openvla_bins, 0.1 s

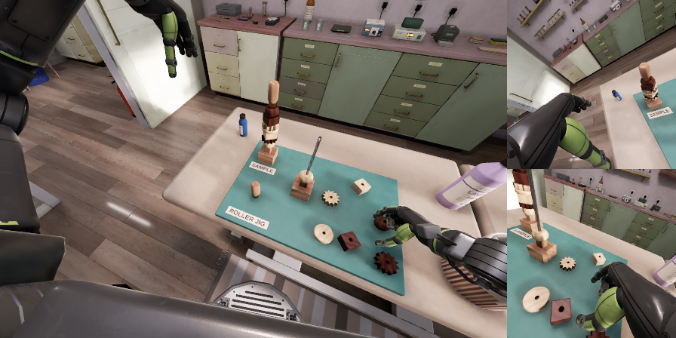R 354 168 520, -34 49 80, 32 -74 59, 45, tips 16 6 124, 15 88 125, 6 44 74, -10 40 66, -21 39 59. L -164 -252 430, 0 64 77, -16 76 -63, 96, tips 15 12 123, 21 -106 124, 4 -106 125, -13 -107 122, -28 -104 102. Camera 629, 0 -63 -77

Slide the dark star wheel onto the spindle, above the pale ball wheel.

138 142 120 128 127 126 118 128 128 128 128 128 128 128 128 128 128 128 128 128 128 128 128 128 128 128 128 128 255 128 128 128 128 128 128 128 128 128 128 128 128 128 128 128
